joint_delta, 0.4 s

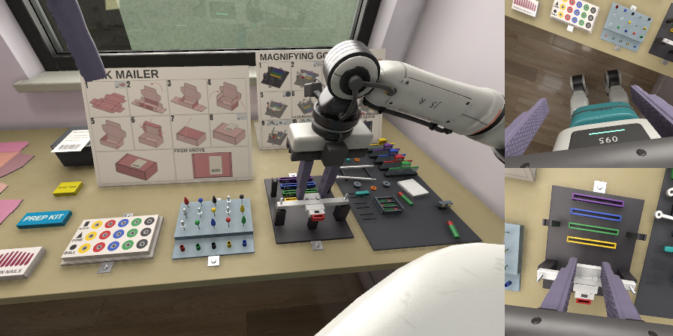R joints 70 77 -54 129 -88 105 -101, 348 -333 68, 7 -4 -100, -47 -88 0, 37. L joints 156 11 -105 76 -27 107 -114, 304 27 386, 0 0 -100, 0 -100 0, 128. Torso joints 221. Base. Head -33 40. Camera 141 -47 416, 64 -42 -64, -55 -84 0

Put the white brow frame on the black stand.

R496500499494510499497463 B500500500 E500500
